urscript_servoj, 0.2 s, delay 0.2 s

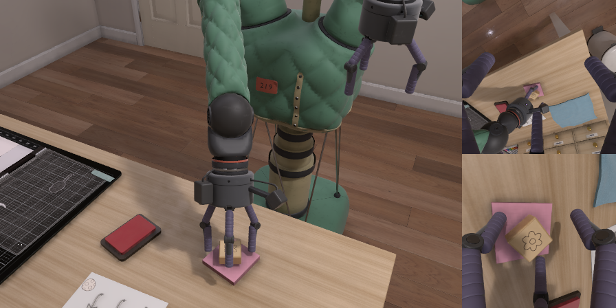R joints -19 67 26 39 -30 27 103, 747 131 36, 45 22 -87, 78 38 50, 79. L joints 3 13 10 96 -23 62 7, 503 280 291, 0 0 -100, 0 100 0, 102. Torso joints 198. Camera 1169 355 628, -70 -37 -61, -46 89 0
servoj([-0.3314, 1.1764, 0.4469, 0.6851, -0.5282, 0.4712, 1.7896]) # right
rq_move(57) # right
servoj([0.0570, 0.2226, 0.1670, 1.6750, -0.3967, 1.0886, 0.1303]) # left
rq_move(0) # left
set_torso([0.198])

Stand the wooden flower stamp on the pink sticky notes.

servoj([-0.3564, 1.0866, 0.4457, 0.7315, -0.5022, 0.5187, 1.7780]) # right
rq_move(59) # right
servoj([0.0572, 0.2216, 0.1672, 1.6760, -0.3968, 1.0881, 0.1303]) # left
